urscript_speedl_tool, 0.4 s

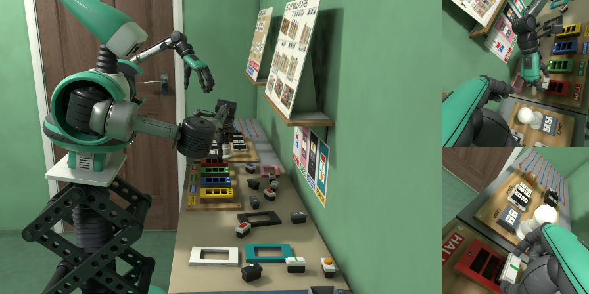R -4 466 1483, -1 100 1, -4 -1 100, 25, tips 15 18 124, 15 72 125, 7 45 63, -10 42 56, -22 41 51. L -102 244 1636, 2 100 1, -73 1 68, 96, tips 15 12 123, 21 -106 124, 4 -106 125, -13 -107 122, -28 -104 102. Base. Camera 546, 0 29 96, 100 0 0

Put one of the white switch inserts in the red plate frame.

speedl(in_tool([-0.006, -0.004, 0.019, 0.00, -0.03, 0.01]), a=5) # right
rq_move(228) # right
set_thumb([0.000, 0.000, 0.000]) # right
set_index([0.000, 0.000, 0.000]) # right
set_middle([0.000, 0.000, 0.000]) # right
set_ring([0.000, 0.000, 0.000]) # right
set_little([0.000, 0.000, 0.000]) # right
speedl(in_tool([0.000, 0.000, 0.000, 0.00, 0.00, 0.00]), a=5) # left
rq_move(0) # left
set_thumb([0.000, 0.000, 0.000]) # left
set_index([0.000, 0.000, 0.000]) # left
set_middle([0.000, 0.000, 0.000]) # left
set_ring([0.000, 0.000, 0.000]) # left
set_little([0.000, 0.000, 0.000]) # left
set_base([0.000, 0.000, 0.000])
